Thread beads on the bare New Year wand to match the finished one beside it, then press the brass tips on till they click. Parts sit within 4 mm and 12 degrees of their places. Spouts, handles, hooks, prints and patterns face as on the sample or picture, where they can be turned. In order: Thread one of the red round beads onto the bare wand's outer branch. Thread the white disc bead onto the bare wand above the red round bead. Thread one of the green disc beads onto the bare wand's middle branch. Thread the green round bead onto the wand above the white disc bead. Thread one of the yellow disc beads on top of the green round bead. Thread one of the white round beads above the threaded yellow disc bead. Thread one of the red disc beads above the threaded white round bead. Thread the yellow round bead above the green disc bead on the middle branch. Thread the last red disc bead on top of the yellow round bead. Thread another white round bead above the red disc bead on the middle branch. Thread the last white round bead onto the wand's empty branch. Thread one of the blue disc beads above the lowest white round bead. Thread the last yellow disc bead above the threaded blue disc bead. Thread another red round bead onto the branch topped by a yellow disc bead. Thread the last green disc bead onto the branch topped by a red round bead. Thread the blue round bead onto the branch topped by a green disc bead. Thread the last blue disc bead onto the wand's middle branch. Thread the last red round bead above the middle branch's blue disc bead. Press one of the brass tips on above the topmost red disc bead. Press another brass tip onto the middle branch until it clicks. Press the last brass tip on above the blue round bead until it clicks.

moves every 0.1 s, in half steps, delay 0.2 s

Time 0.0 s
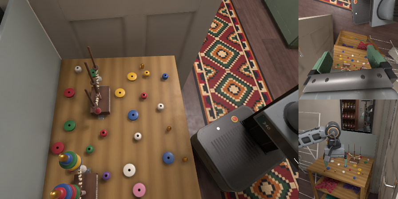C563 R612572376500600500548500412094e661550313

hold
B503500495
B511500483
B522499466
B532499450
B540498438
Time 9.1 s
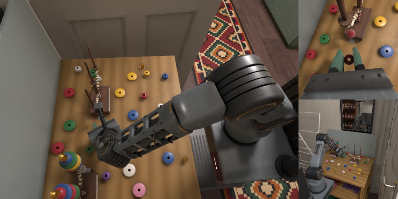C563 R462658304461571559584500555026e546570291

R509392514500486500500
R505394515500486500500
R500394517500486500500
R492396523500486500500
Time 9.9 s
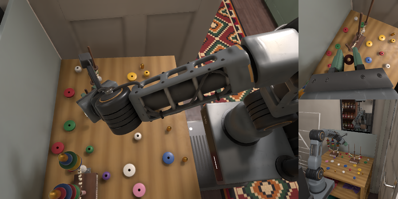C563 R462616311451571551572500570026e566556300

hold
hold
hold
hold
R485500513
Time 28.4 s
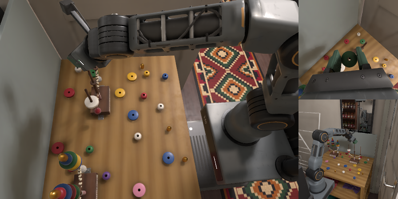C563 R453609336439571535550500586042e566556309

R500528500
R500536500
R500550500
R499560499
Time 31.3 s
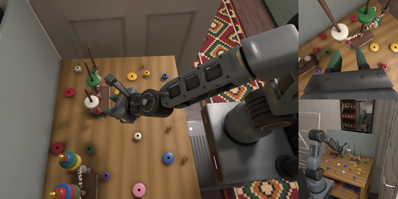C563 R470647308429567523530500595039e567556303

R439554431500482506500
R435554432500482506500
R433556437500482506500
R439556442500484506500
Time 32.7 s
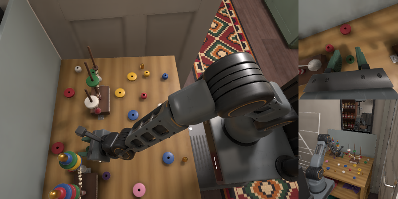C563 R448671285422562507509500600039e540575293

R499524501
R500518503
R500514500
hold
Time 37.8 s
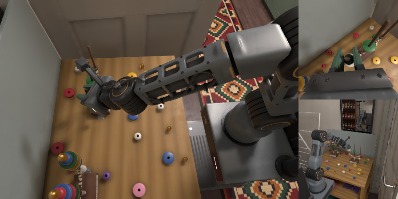C563 R454633316429562533542500591025e562558304

R500504500
hold
hold
hold
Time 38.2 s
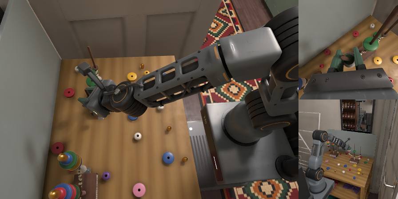C563 R454635316429561533542500591036e562558303

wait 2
R517498494
R535498489500502500500
R558500489500506500500
R569504497499512499520
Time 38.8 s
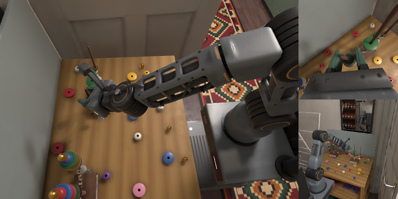C563 R457635316429562533542500591036e564557303

R571514518500520497500
R566526541498528496500
R551536560498532496500
R541542570497536497500
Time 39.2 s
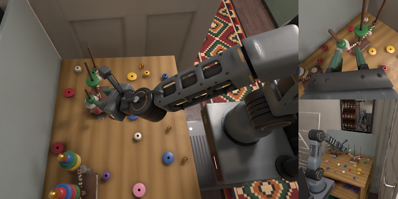C563 R470636317433562541552500586036e572554303

R529546574496536496500
R522546576497536494500
R519546579498536496500
R517546577497536497500
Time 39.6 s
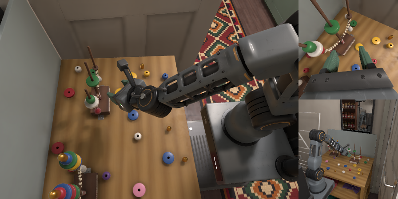C563 R478645331447565554571500570056e567556305

R516548576496536499500
R515548577497536497500
R513550576497534497500
R515552577496536499500
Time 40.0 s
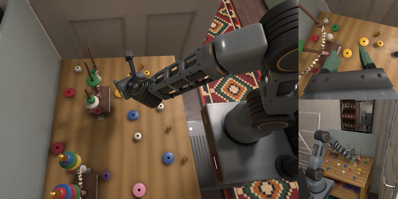C563 R482655347464568564587500549056e557561310

R515556575496534499500
R514560572496532499500
R510554551499524499500
R505542527499514499500
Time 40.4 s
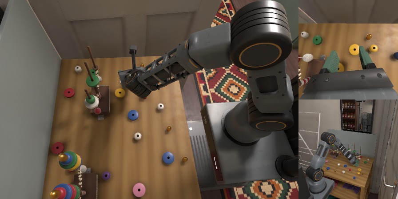C563 R485667363481570569597500526056e547568317

R503522508
hold
hold
hold
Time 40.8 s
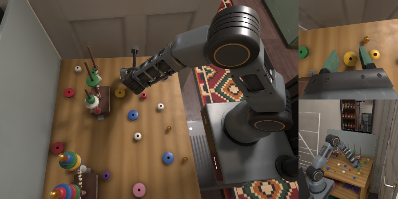C563 R487674369488571570599500517056e543572320

R499500499
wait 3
R501512499
R503522497
R501522499
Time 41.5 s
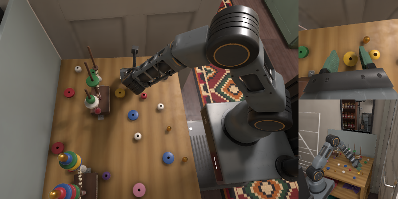C563 R486674369488571570598500517056e543573320

R500514500
hold
hold
hold
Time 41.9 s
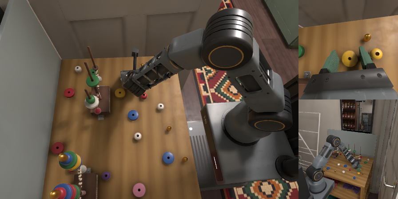C563 R487678369488571570599500517056e541574320

R500500500500500500460
R500500500500500500460
R500500500500500500460
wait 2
R500500500500500500460
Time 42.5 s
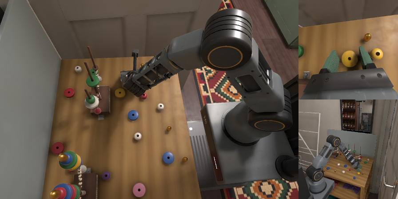C563 R487678369488571570599500517048e541574320

R500500500500500500490
R500500500500500500490
R500500500500500500490
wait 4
R498480496500498500500
R498458487500496500500
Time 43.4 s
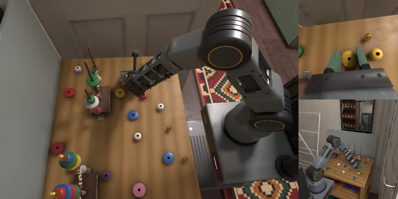C563 R487678369488571570599500517042e541574320

R494434469500492500500
R488418452500486500500
R484412438500482500500
R484414432500480500500
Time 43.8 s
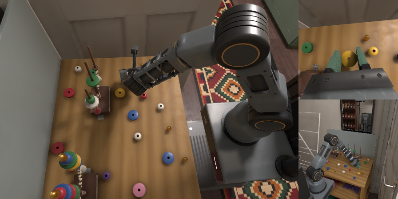C563 R485666362484571569597500523042e549567316

R483418428500478500500
R480418426500476500500
R478420427500478500500
R477422426500478500500
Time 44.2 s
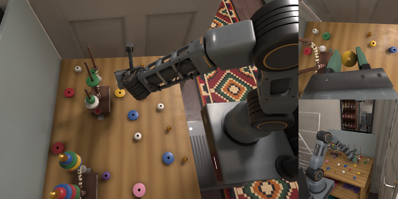C563 R481648348473571565592500539042e560559309

R477422426500478500500
R476422424500476500500
R471424423500476500500
R463426423500476500500
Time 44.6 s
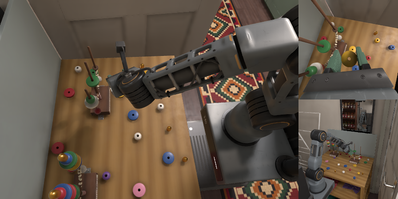C563 R476631332462570560585500553042e569555304

R453432425500478500500
R446442429499478499500
R449460443500482500500
R461474463499488501490
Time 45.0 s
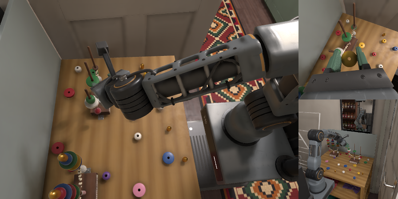C563 R467617316454571553575499566040e570555301

R478488482499494501490
R491494495499496501490
R500500500
R501500501500500500500
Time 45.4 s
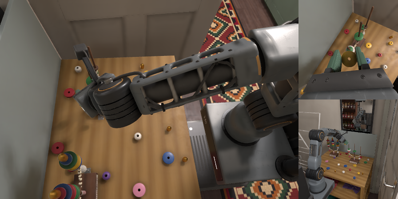C563 R462614311450571550571500571039e567556300

hold
hold
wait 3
R486502514497500497500
R471502528493500493500
